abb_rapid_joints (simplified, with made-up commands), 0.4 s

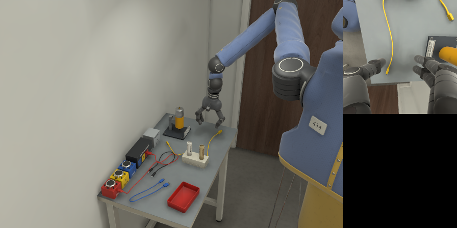R joints 73 143 -117 124 -48 -12 128, -23 -761 114, 4 -8 -100, 44 -89 9, 70, tips 0 -47 175, 15 46 176, -15 45 177. Torso joints 827. Base. Camera 1133 430 1243, -50 -67 -54, -79 61 -2
MoveAbsJ [73.2,142.8,-116.6,123.9,-47.6,-11.5,128.3], v10, fine, tool0;
g_MoveTo 70.0;
Set_thumb [0.0,-46.9,175.1];
Set_index [15.2,45.6,176.5];
Set_middle [-15.2,45.5,176.5];
Set_torso [826.7];
Set_base [0.0,0.0,0.0];

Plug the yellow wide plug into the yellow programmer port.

MoveAbsJ [65.3,139.1,-125.5,118.9,-31.7,-9.2,138.5], v200, fine, tool0;
Set_thumb [0.0,-46.4,175.0];
Set_index [15.2,45.5,176.5];
Set_middle [-15.2,45.4,176.6];
Set_base [-0.1,0.0,0.0];
